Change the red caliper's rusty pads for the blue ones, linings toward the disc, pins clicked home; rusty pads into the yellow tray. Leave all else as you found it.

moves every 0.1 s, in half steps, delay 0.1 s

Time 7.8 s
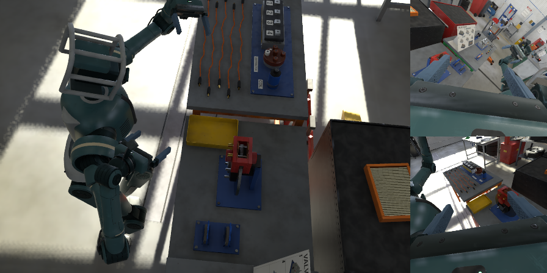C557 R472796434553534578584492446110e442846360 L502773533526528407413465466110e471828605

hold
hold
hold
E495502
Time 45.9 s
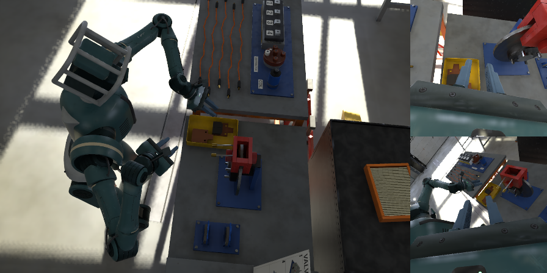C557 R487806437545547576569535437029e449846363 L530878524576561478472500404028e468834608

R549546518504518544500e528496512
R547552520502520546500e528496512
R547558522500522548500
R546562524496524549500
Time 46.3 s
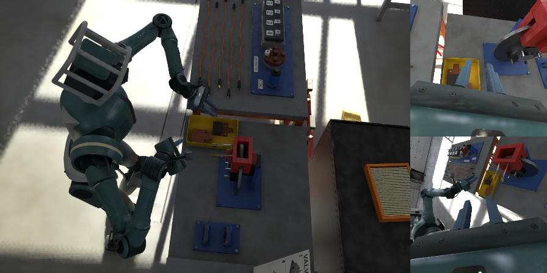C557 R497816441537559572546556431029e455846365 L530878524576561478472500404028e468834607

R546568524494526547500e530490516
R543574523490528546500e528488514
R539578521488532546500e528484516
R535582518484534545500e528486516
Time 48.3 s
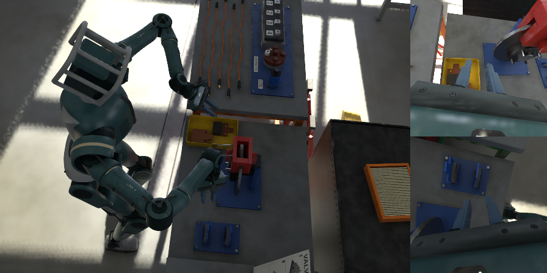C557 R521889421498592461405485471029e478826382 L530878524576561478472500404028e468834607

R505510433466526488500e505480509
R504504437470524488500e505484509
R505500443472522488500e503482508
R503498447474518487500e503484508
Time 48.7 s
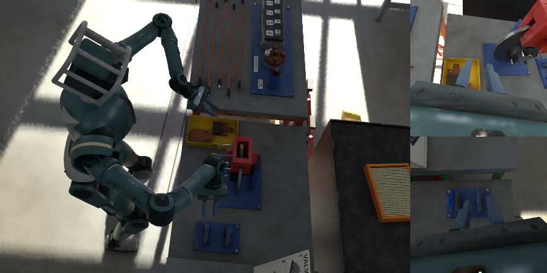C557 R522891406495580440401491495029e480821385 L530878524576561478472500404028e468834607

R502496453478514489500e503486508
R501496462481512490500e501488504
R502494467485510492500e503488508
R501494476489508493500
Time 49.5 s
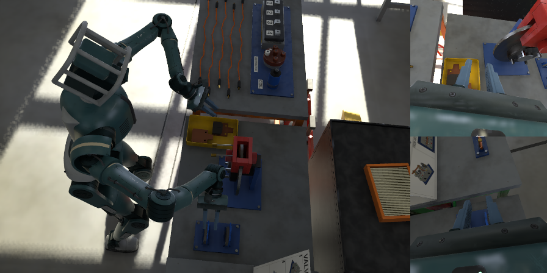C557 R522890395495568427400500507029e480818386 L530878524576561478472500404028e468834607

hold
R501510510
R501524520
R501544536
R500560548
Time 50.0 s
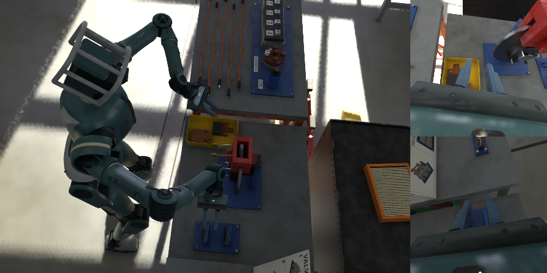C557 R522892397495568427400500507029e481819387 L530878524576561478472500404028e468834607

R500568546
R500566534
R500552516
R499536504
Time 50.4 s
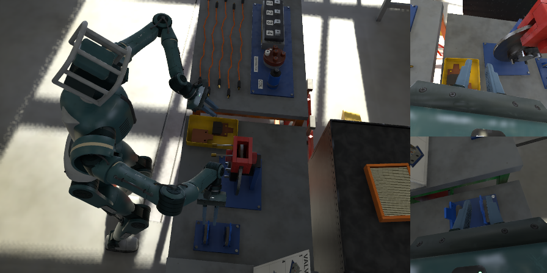C557 R522906406494568427400500507029e488828396 L530878524576561478472500404028e468834607

R500518498
R500506498500500500500
hold
hold
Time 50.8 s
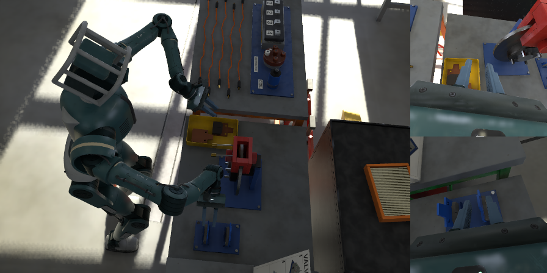C557 R522910406495568427400500507029e488830396 L530878524576561478472500404028e468834607

R499502496500500500490
R499506492
R498514488
R500518484
R500516486
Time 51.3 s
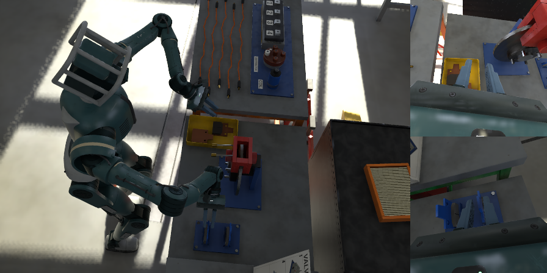C557 R522911405494568427400500507019e488830396 L530878524576561478472500404028e468834607

R499510490e500500500
R499504494500500502500
hold
hold
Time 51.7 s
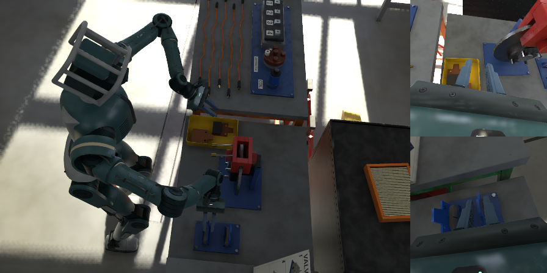C557 R522913402494568427400499508019e488831395 L530878524576561478472500404028e468834607

R500500502500500500480
hold
hold
hold
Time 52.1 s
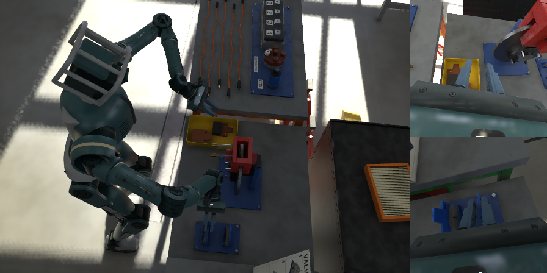C557 R522913402494568427400499508008e488831395 L530878524576561478472500404028e468834607

hold
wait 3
R500492500
R500480500
R500460500
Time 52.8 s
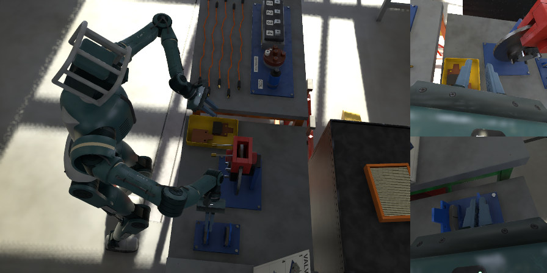C557 R522913403494568427400499507004e488831395 L530878524576561478472500404028e468834607

R502444502500496498500
R505430507500484500500
R510422511500472500500
R513414519500460500500
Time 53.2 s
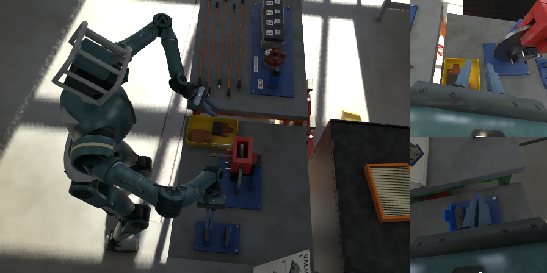C557 R523903403498569427400499503004e486824392 L530878524576561478472500404028e468834607

R515412524500450500500e471438480
R518410528498442498500e467438478
R518410528498442498500e460444473
R518410528500442500500e454450470
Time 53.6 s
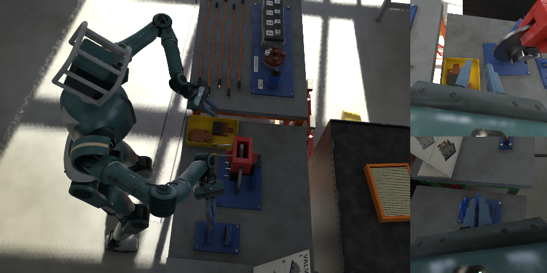C557 R526885408523568431405500468004e480812388 L530878524576561478472500404028e468834607

R518410530500442500500
R516410530500442500500
R514410530500442500500
R514410532500442498500
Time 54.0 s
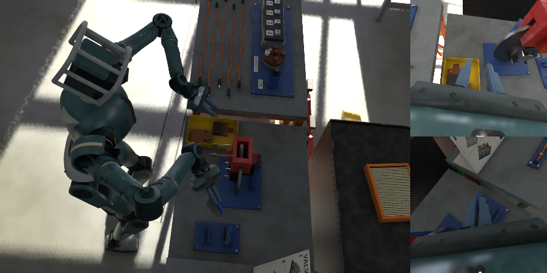C557 R529866414549569446426500432004e469804380 L530878524576561478472500404028e468834608

R515412534498442498500e441488463
R515416536498442500500e445492469
R515422538500442500500e452500470
R515432540500442498500e462508475
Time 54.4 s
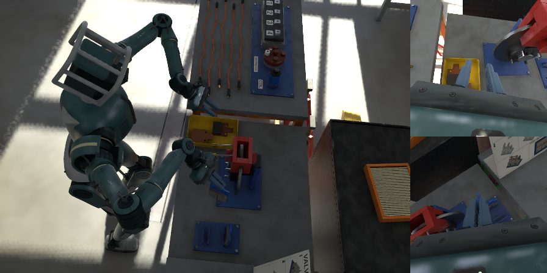C557 R532848421567568471461500408004e457801373 L530878524576561478472500404028e468834608

R516446544498442498500e473510481
R519462550498440500500e484512486
R521472554500440500500e495510493
R521488556500440500500
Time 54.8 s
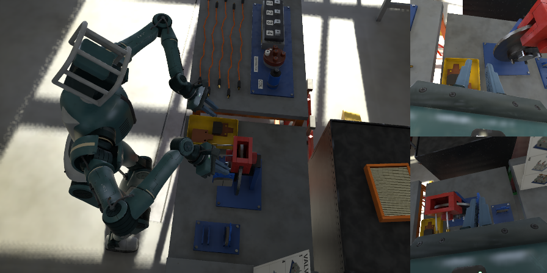C557 R536837430573568501502500400004e451803369 L530878524576561478472500404028e468834608

R522496560500442498500
R522504562498442498500
R521506564498440500500
R520508562500440500500
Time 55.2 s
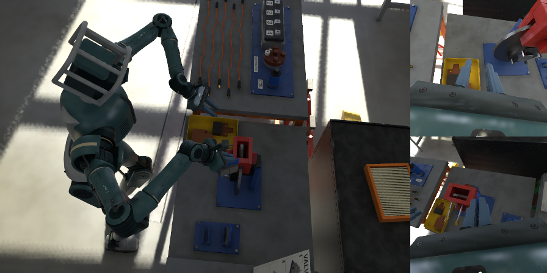C557 R540835443567568531543500409004e454805369 L530878524576561478472500404028e468834607

R520506560500440500500
R518506560500442498500
R516506560500440498500
R516506558500440498500
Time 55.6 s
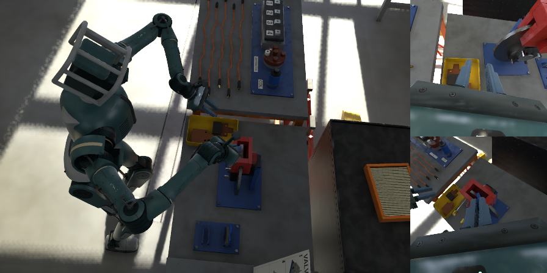C557 R545837455547568556576501435004e464808374 L530878524576561478472500404028e468834607

R516504556500440498500
R513506555500444498500
R513506551500448498500
R511504537500460498500
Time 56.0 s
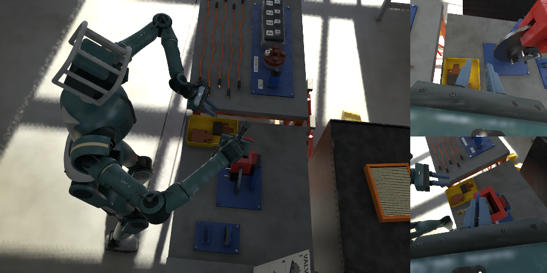C557 R548838467521568571596500472004e477814384 L530878524576561478472500404028e468834607

R507500523500474498500
R501498510500488500500
R500498502
R500500498
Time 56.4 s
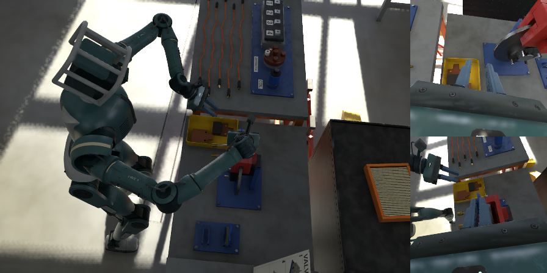C557 R549839473505568573600500493004e484816393 L530878524576561478472500404028e468834607

hold
R500500500
R504508499e498496500
R504518501
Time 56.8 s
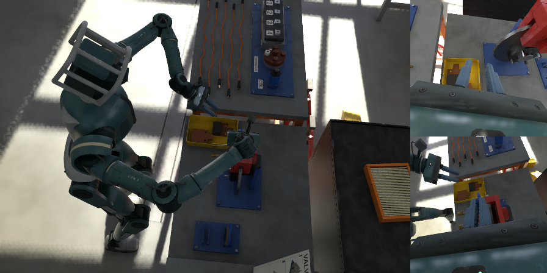C557 R550839473505568573600500493004e484816393 L530878524576561478472500404028e468834607

R504522501500502500500
R502524500
R500524498
R498524500
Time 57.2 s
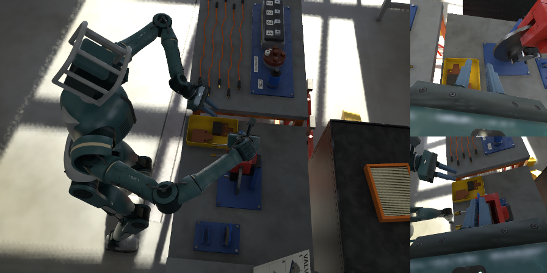C557 R550845473506568573600500492004e484817392 L530878524576561478472500404028e468834608

R494522501
R492522501
R494522499
R498524500
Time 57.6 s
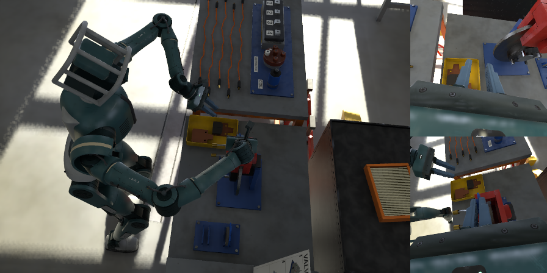C557 R549850473506568573600500492004e484820391 L530878524576561478472500404028e468834608

R498524500
R498524500500500500500
R500528498
R500532500
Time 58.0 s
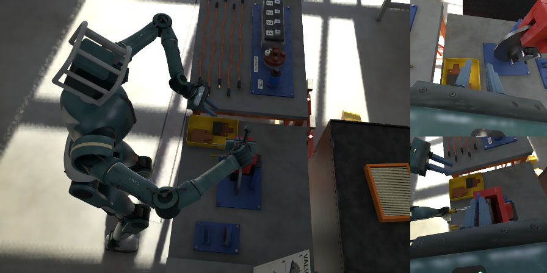C557 R549855473506568573600499492004e484821390 L530878524576561478472500404028e468834608

R502534500
R502532500
R502526498
R500520500
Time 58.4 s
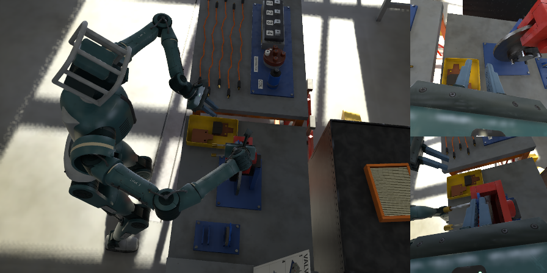C557 R550862473506568573600500492004e484825390 L530878524576561478472500404028e468834607

R500512500
R500506500
hold
hold
R500504500500500500513
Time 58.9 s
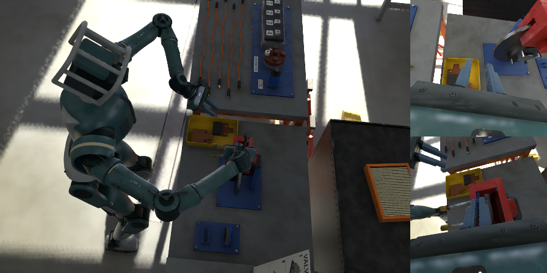C557 R550864473506568573600500492004e484826390 L530878524576561478472500404028e468834607

hold
hold
hold
R499494496
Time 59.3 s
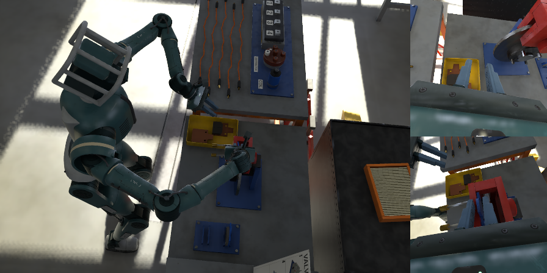C557 R550864473506568573600500492017e484827390 L530878524576561478472500404028e468834607

R498486486
R496478468500500500512
R495476446
R494482424e473492465
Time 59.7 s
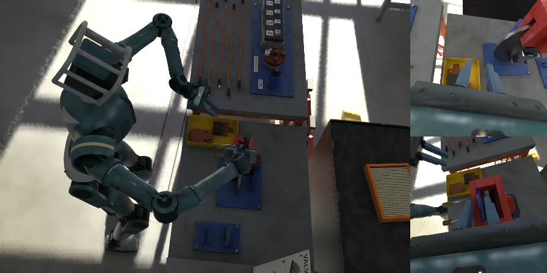C557 R549861469506568573600500492028e483826388 L530878524576561478472500404028e468834607

R494496408e466496460
R493512398
R492526394
R492536396
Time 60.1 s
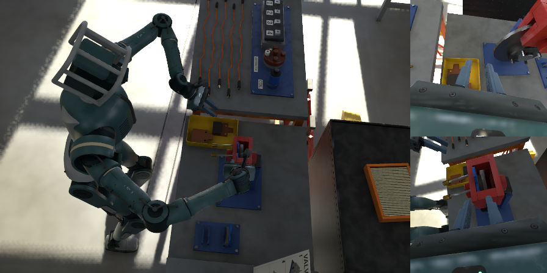C557 R548861449507568573600499492029e476826380 L530878524576561478472500404028e468834608

R493546400
R492556406
R492568412
R493576418
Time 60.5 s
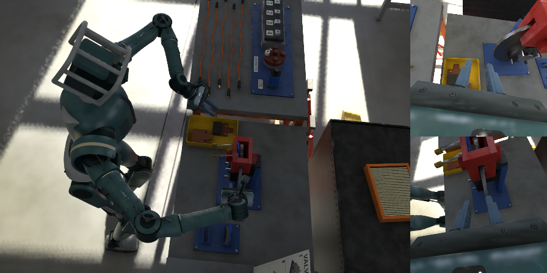C557 R546872429507568573600499492029e470831374 L530878524576561478472500404028e468834608

R494584424
R494588426498500502500
R495590428e505528507
R495588434
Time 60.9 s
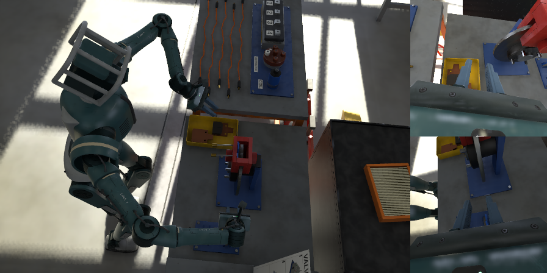C557 R545889413506568573600500492029e467838372 L530878524576561478472500404028e468834608

R496584442
R497576460
R499566480
R499550496
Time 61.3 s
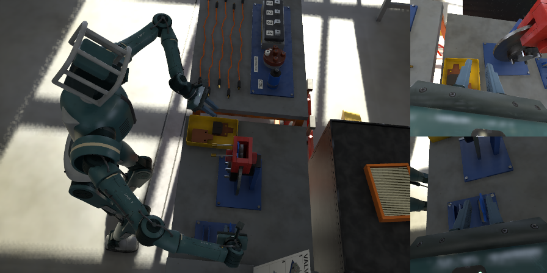C557 R544906402506568573600500492029e470845376 L530878524576561478472500404028e468834608

R500534502
R500518502
hold
hold
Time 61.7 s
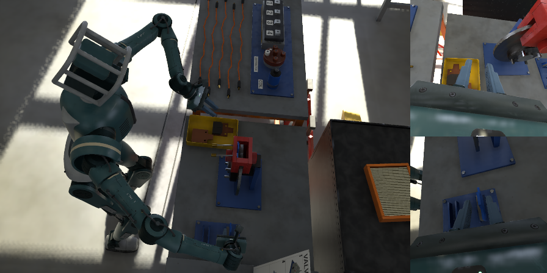C557 R544912402506568573600500492029e472849378 L530878524576561478472500404028e468834608

hold
R500502502500500500490
R501504506
R504508514498500498500
R504510518
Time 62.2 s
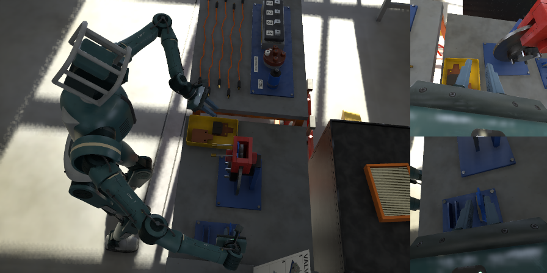C557 R544913403506568573600500492019e472849378 L530878524576561478472500404028e468834608

R502508514
R501506510
hold
hold
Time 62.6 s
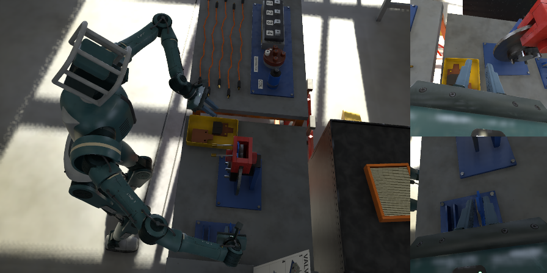C557 R545915406506569572600500492019e472850379 L530878524576561478472500404028e468834608

R500500500500500498480
hold
hold
hold
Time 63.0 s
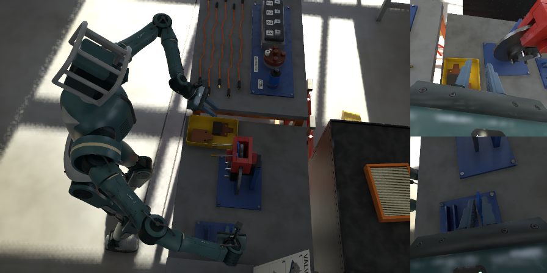C557 R545915406507569572600499492009e472850378 L530878524576561478472500404028e468834608

hold
hold
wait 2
R500492500
R500480500
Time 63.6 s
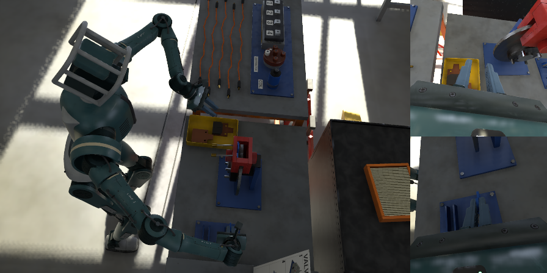C557 R545914406507569572600499492004e472850378 L530878524576561478472500404028e468834608

R502460500
R500444502
R503428510
R507418519
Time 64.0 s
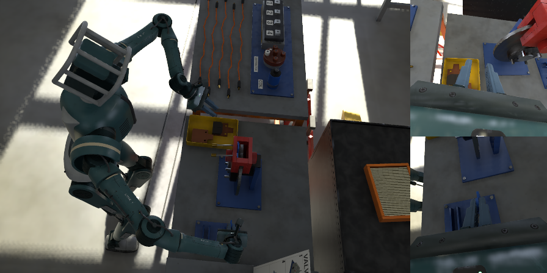C557 R545906406507569572600499492004e470846376 L530878524576561478472500404028e468834608

R510408529e499456490
R511400537502500502500e503454496
R511396541
R512398543
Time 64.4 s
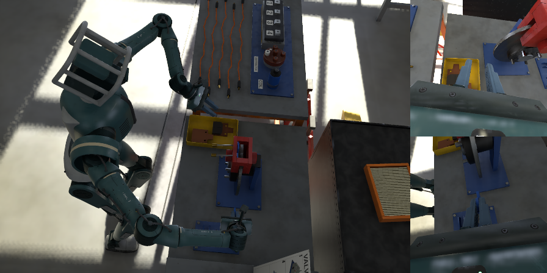C557 R547887413506569572600500492004e469838373 L530878524576561478472500404028e468834608

R512398543
R512398543
R514396543
R514398543
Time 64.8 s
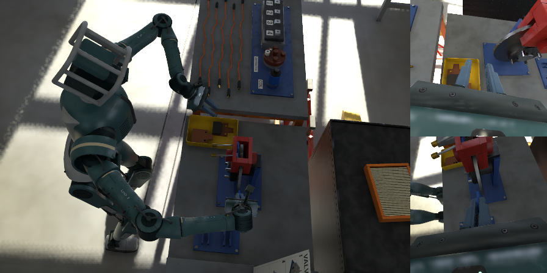C557 R550863423506569572600500492004e472828376 L530878524576561478472500404028e468834607

R514404547e519458524
R513414551e522458527
R514428559e524464531
R513442567
